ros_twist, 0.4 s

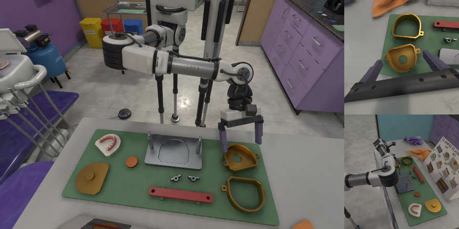R 605 414 96, 45 35 -82, 61 -79 0, 110. Base. Camera 965 336 565, -61 -29 -74, -41 91 -1

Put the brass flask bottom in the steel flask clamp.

twist: {linear: {x: -0.006, y: 0.008, z: -0.027}, angular: {x: -0.01, y: 0.00, z: 0.01}}
gripper: {position: 0.110}
cmd_vel: {linear: {x: 0.000, y: 0.000}, angular: {z: 0.000}}
